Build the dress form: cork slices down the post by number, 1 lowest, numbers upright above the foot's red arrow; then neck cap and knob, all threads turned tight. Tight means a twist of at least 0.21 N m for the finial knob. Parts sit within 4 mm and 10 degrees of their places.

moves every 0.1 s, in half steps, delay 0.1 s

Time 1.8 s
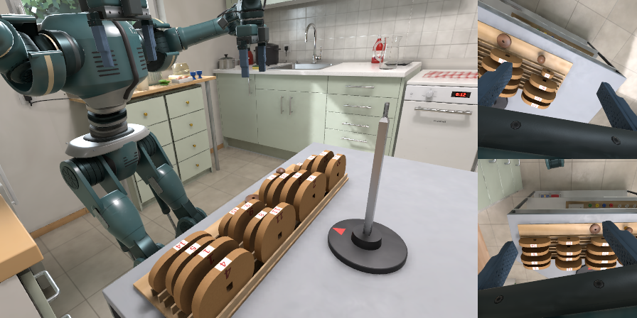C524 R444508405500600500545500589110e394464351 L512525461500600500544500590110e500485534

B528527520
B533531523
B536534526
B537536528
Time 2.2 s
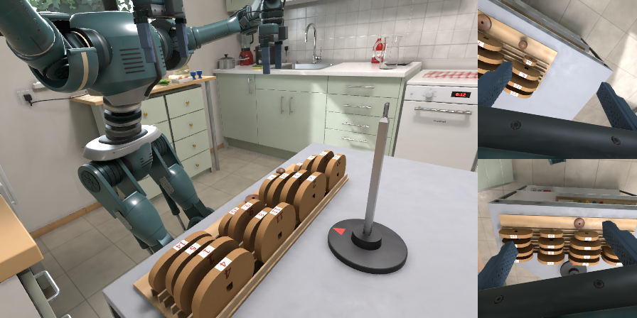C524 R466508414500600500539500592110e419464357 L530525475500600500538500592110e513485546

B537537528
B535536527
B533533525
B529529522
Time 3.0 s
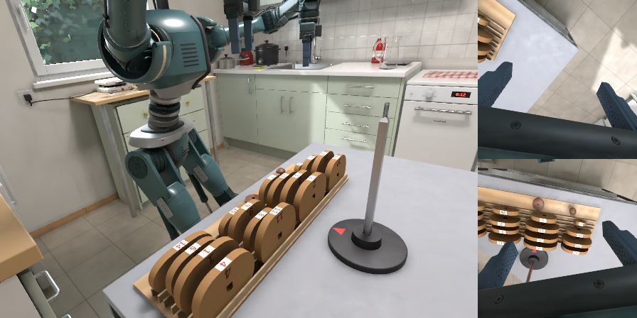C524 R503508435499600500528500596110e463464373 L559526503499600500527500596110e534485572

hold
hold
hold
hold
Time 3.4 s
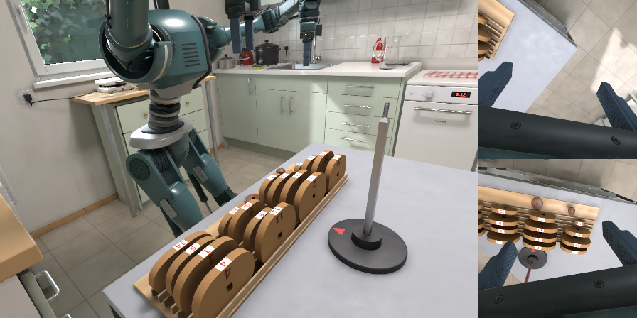C524 R503508435500600500528500596110e463464372 L559525503500600500527500596110e534485572

E496500
E476497
E446494
E417491
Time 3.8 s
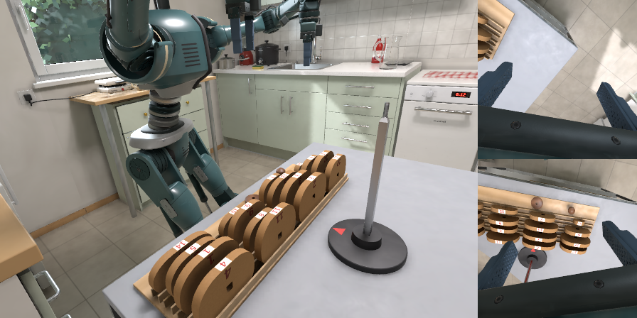C524 R503508435500600500528500596110e463464373 L559525503500600500527500596110e534485572

E403490
E412490
E439493
hold
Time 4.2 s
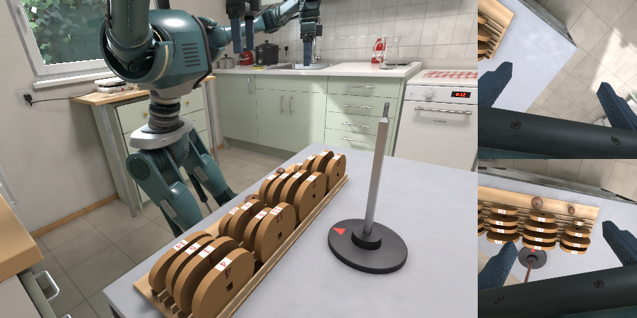C524 R503508435500600500528500596110e463464373 L559525503500600500527500596110e534485572

hold
hold
hold
hold
hold
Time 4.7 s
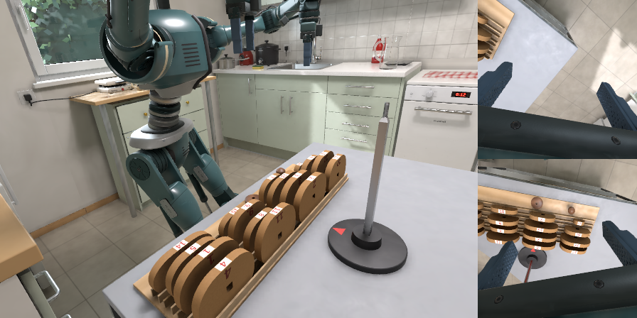C524 R503508435500600500528500596110e463464373 L559525503500600500527500596110e534485572

hold
R499500502502500501500
R497502508504502501500
R496504515510504503500
R492508524518506506500
R490508533524508508500e494512491
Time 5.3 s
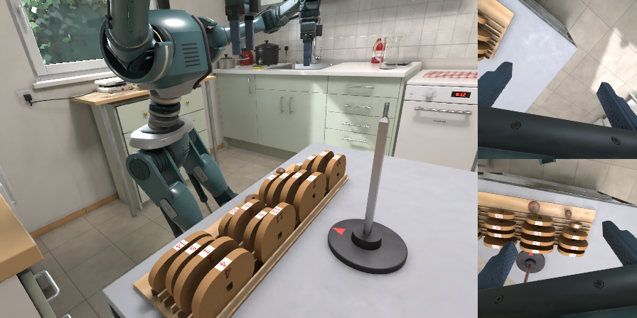C524 R502509439497599510531492595110e463466372 L559525503500600500527500596110e534485572

R486506542531510508500e490512490
R484502551537512510500e490514487
R482498557542516514500e489520484
R483490562547522518500e488524483
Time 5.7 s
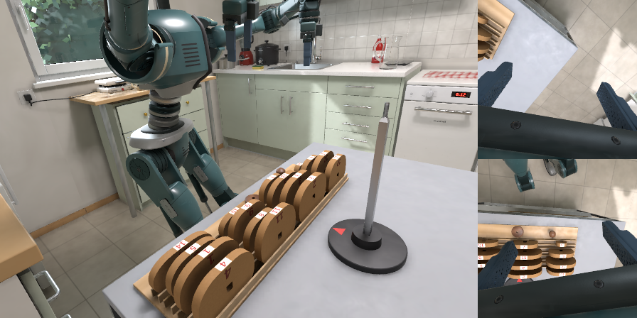C524 R499509448492594532540473588110e461469369 L559525503500600500527500596110e534485572

R485480566552526521500e486528482
R490468567556530525500e484530481
R496456565561536528500e480534477
R506446559563542532500e478536479
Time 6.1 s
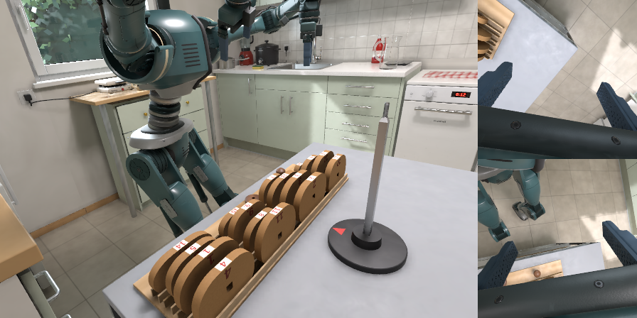C524 R497503462489572568563452561110e458475365 L559525503500600500527500596110e534485572

R518434549564546538500e476534479
R532428537566550542500e474536481
R551424518568554546500e470536480
R567426498569558552500e467538480
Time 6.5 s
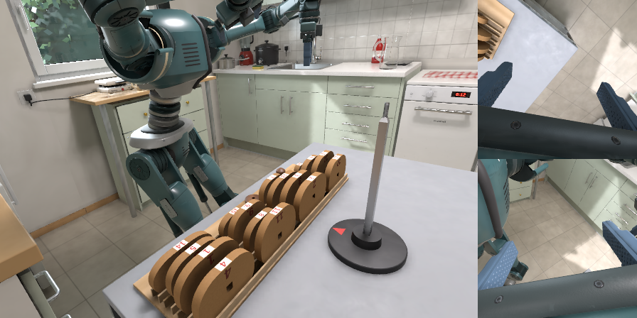C524 R505487470507526596592462504110e453481361 L559525503500600500527500596110e534485572

R583434473568562556500e466536485
R599446445566566559500
R611464416566570562500
R617486388565574564500
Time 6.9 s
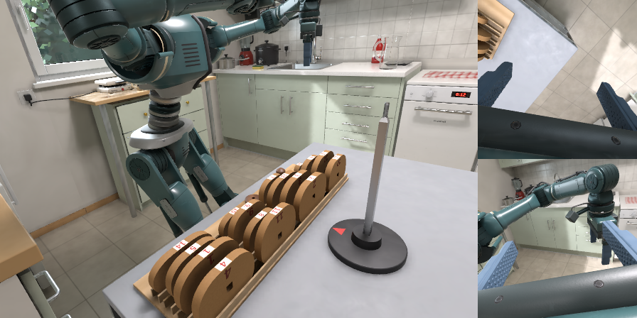C524 R523477459543495590590506457110e446489358 L559525503500600500527500596110e534485572

R617514361562576564500
R609540335558580566500e455522494
R594568315555582566500
R569594302551582566500
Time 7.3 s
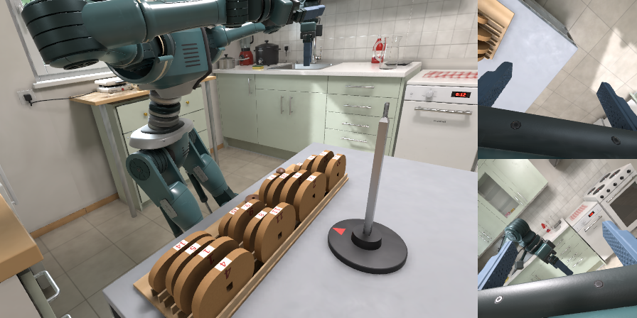C524 R545485427587496549540563434110e436494356 L559525503500600500527500596110e534486572

R539612294548582566500
R506628299545580566500
R472638311542578567500
R440640330540574567500
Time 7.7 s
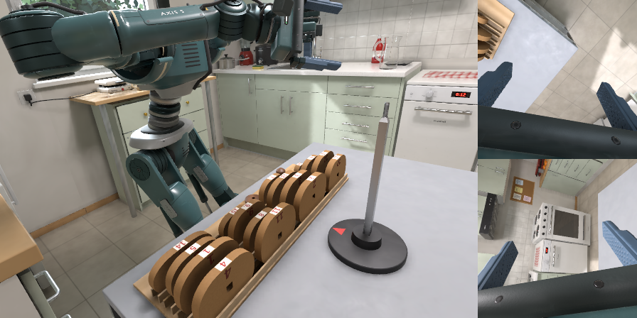C524 R546514381592539495462585463110e427497356 L559525503500600500527500596110e534486572

R416634352538570566500
R398624376538564563500
R384612398534560561500
R375596416532554557500
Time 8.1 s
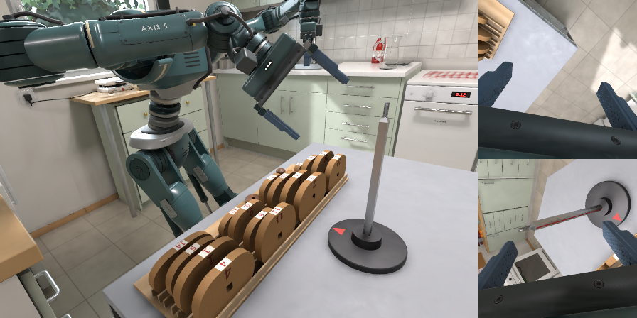C524 R527537359564574477425566505110e418499357 L559525503500600500527500596110e534486572

R375578433532548554500
R380560447530542550500
R388544459529538544500
R400530470527534538500e479496504
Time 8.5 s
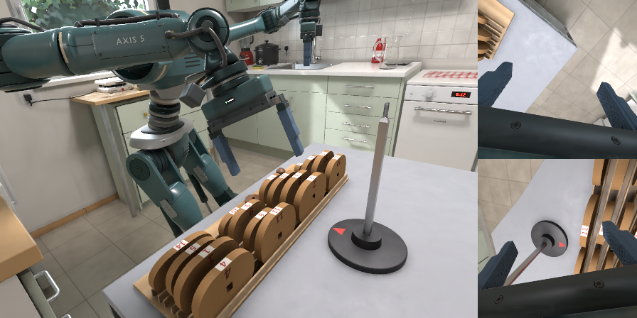C524 R501550348526595482415532542110e412500358 L559525503500600500527500596110e534486572

R412520477524528531500e482490504 Le498496499
R426512482522522527500
R440508487519518522500
R456500492514514515500
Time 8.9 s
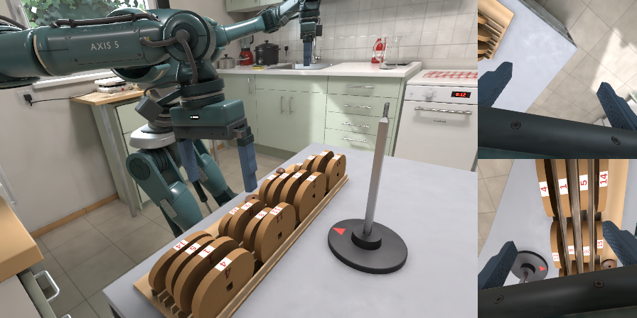C524 R485553344505600495420507560110e409499359 L559525503500600500527500596110e534485572

R471500496510510510500
R484500498505506506500
hold
R500500500500500500500
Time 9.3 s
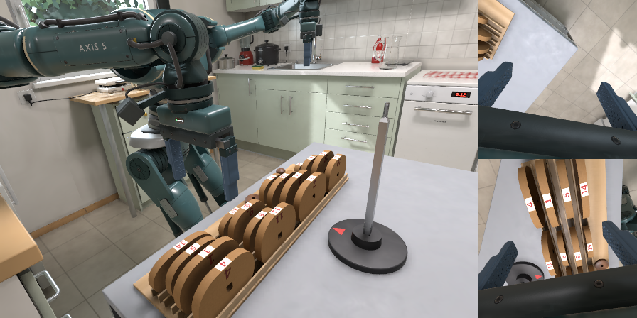C524 R481553344500600500423500564110e408499360 L559525503500600500527500596110e534485572

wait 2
R501516498500500500486
R502530497500500500471
R504540495
R505540496500500500466
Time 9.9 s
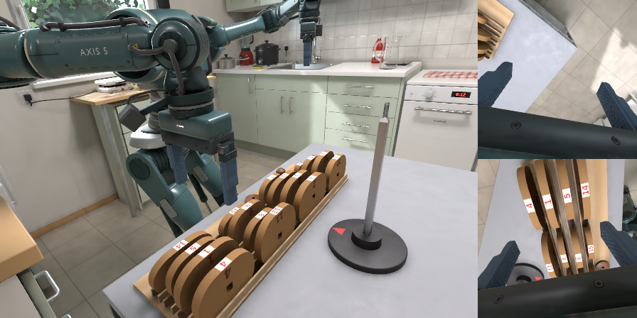C524 R481557343500600500423500564096e408499359 L559525503500600500527500596110e534485572

R505540496
R504540495500500500470
R504538495
R504540498500500500473
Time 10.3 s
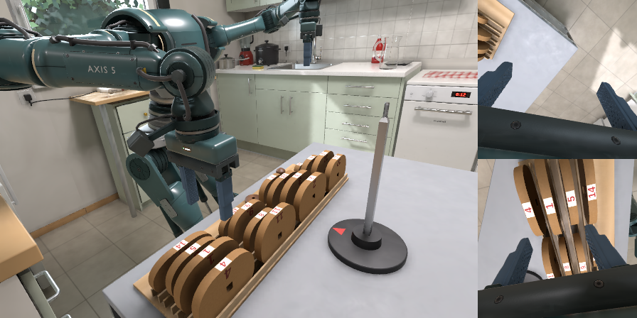C524 R482566342500600500423500564060e410500359 L559525503500600500527500596110e534485572

R505540496
R504538495500500500478
R504536495
R504534498
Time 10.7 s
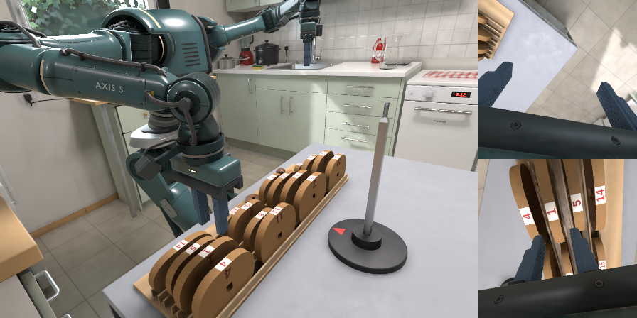C524 R483574342500600500423500564024e413501358 L559525503500600500527500596110e534485572

R503520500
R500508500
hold
hold
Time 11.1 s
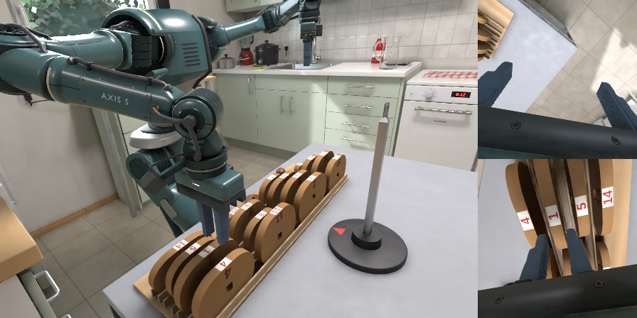C524 R483578341500600500423500564024e414501358 L559525503500600500527500596110e534485572

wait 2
R500516500
R500532500
R500540500
R500534500
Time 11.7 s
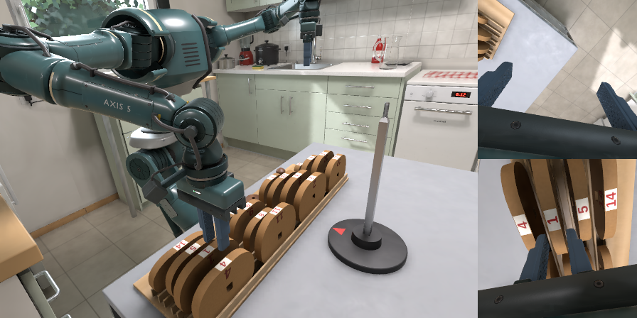C524 R483583341500600500423500564024e415502358 L559525503500600500527500596110e534485572

R500520500
R500508500
hold
R498500499500500500476
